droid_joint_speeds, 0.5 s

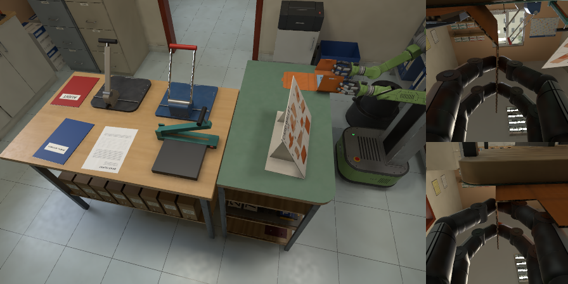R joints -25 -30 21 74 -127 -44 65, 495 -116 34, 100 2 8, -2 100 0, 0, tips 18 -5 145, 18 6 145, -18 6 146, -18 -5 146. L joints -28 -28 10 89 -117 -44 49, 490 118 75, 99 2 11, -3 100 8, 0, tips 18 5 146, 18 -6 146, -18 -6 146, -18 6 145. Torso joints 771. Base. Camera 907 1388 1075, 18 -58 -79, -97 -22 -6

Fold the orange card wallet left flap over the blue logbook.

[0.00, 0.00, 0.00, 0.00, 0.00, 0.00, 0.00, 1.00, 0.000, 0.000, 0.000, 0.000, 0.000, 0.000, 0.000, 0.000, 0.000, 0.000, 0.000, 0.000, -0.11, -0.01, 0.08, -0.06, 0.07, -0.02, -0.73, 1.00, 0.000, 0.000, 0.000, 0.000, 0.000, 0.000, 0.000, 0.000, 0.000, 0.000, 0.000, 0.000, 0.000, 0.000, 0.000, 0.000]
